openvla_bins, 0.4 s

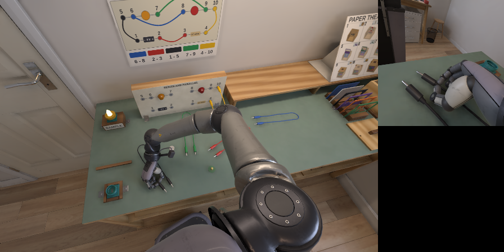R -126 240 670, 38 76 54, -65 63 -42, 0, tips 15 28 90, 16 43 92, 6 37 63, -8 34 55. Base. Head -28 56. Camera 687, 0 -56 -83

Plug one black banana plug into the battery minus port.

128 128 128 128 128 128 1 128 132 127 128 125 126 128 128 126 128 128 126 128 128 128 128 128
